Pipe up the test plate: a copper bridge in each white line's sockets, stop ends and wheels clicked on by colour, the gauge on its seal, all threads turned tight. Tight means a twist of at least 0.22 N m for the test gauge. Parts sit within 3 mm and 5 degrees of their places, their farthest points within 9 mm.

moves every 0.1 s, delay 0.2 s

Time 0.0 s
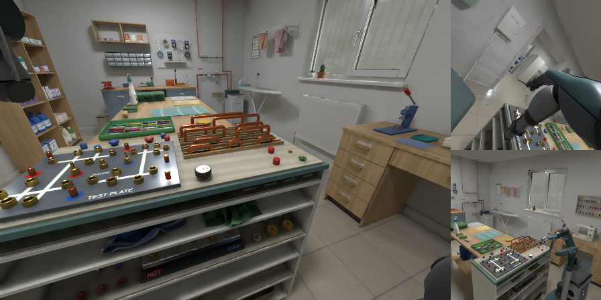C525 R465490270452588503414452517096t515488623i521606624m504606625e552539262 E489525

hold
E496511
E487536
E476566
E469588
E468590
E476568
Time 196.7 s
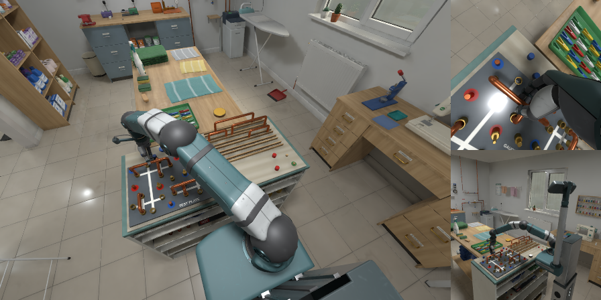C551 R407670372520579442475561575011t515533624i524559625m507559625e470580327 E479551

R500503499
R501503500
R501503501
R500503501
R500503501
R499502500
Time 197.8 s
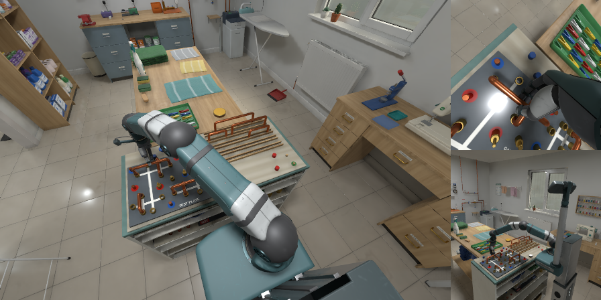C551 R407673372520579443475561575011t515533624i524559625m507559625e469581327 E479551

Rt502509498
R500502500
hold
Rt501509498
Rt501508498m499498500
Rt501507498i499498499
Rt501505499m500499500
R500501500t500502500i500499500
R500500500500499500500t500499500i501501500m501501499
R500499500t500497499i500504500m500503499
R500499500500500500500t500500499i500501500m500501500
R500498501t500499500i500502500m500502500
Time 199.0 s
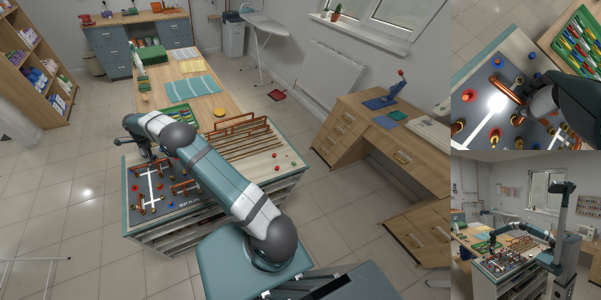C551 R407673372521579443474561575013t515531625i524559625m507559625e469581327 E479551

R500497502t500495500i500507500m500506500
R499495504m500507500
R498491505
R498481507m500502501
R499469508500501500500
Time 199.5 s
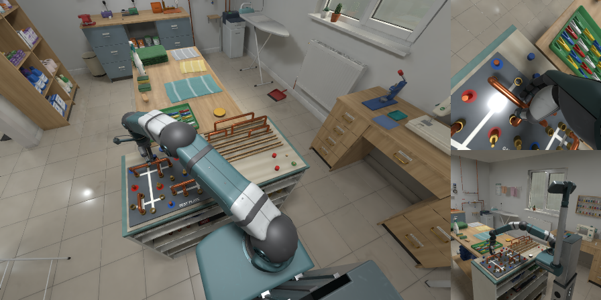C551 R406672373521579443474561575024t515527624i524566625m507566624e469582327 E479551

R504454508500503500500
R513446507500508500500t500499500i500501500m500501500
R532459512500519500500
R551480519500529499500
R562497524500534499500
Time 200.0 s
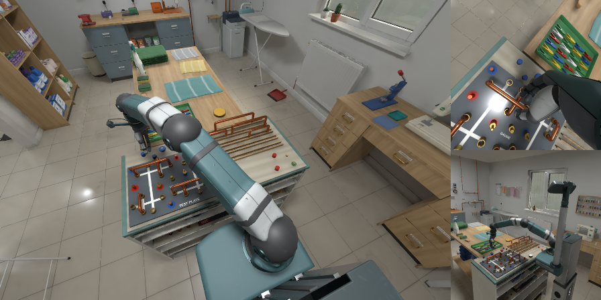C551 R410651377515580441481561577028t515525624i524568625m507568625e473575327 E479551

R564505524500536500500
R563509523500537500500
R563509522500537500500
R563509522500537500500
R562509521500537500500
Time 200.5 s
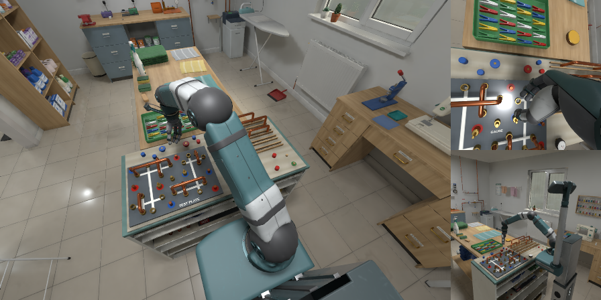C551 R441651389476580444532561573029t515525624i524569625m507569625e491558328 E479551

R561509521500537500500
R561509521500537500500
R561509521500537500500
R560510520500537500500
R560510520500537500500
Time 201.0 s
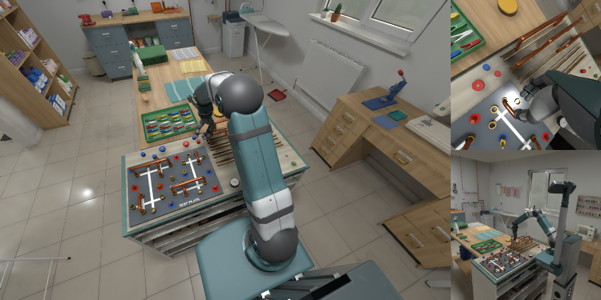C551 R473655401446580472571560536029t515525624i524569625m507569625e507551329 E479551

R560509521500537500500
R560509521500537500500
R560509521500537500500
R560510521500537500500
R560510522500537500500
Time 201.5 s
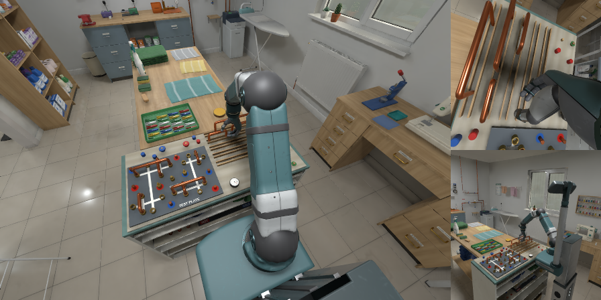C551 R505660413441580513578560482029t515525624i524569625m507569625e520552333 E479551

R560510522500537500500
R560509522501536500500
R556509521501534500500
R550509519501530500500
R537510515500522500500
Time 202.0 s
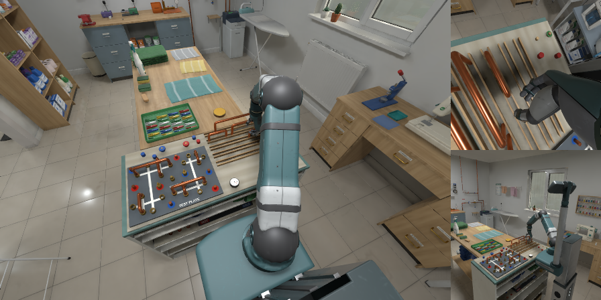C551 R538665425463580547550560437029t515525624i524569625m507569625e533559340 E479551

R524510510500515500500
R512508505501508500500
R504506502
hold
R500501500500500500500
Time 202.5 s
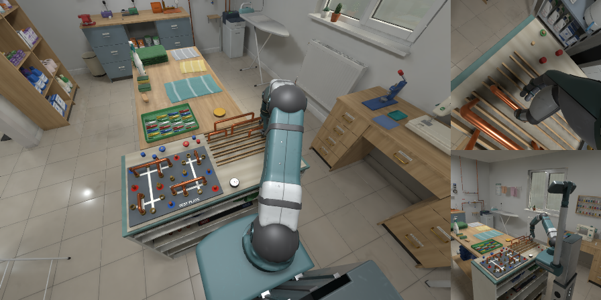C551 R554670431479580556528560425029t515525624i524569625m507569625e541567346 E479551

hold
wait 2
R499502502
R498505504
R498508505
R497509506
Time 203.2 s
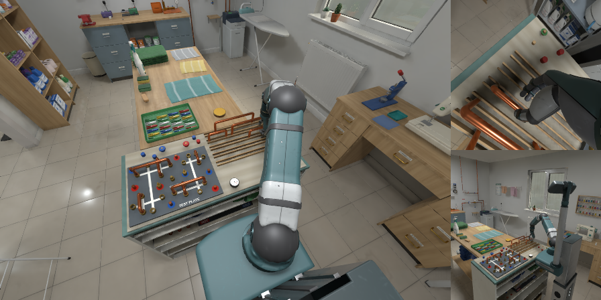C551 R554671432479580556528560425029t515525624i524569625m507569625e541568346 E479551

R497509507
R498508506t500505501i500495501m500495500
R499506504t500509501i500491501
R499504502t500504500i500495500m500495500
Rt500505500i500495500m500495500
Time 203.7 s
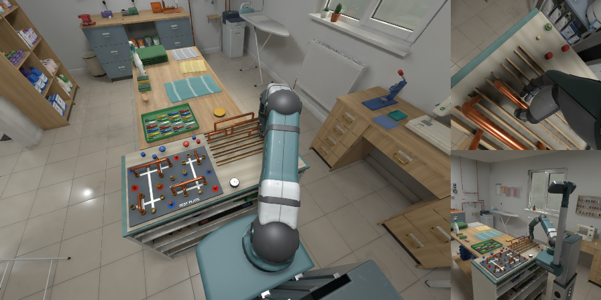C551 R553676435479580556528560425024t515527625i524566626m507566625e540572349 E479551

R500500501t501508498i499495499m499496499
Rt500503500i500498500m500497500
hold
Ri500499499
hold
R500499500t500502499
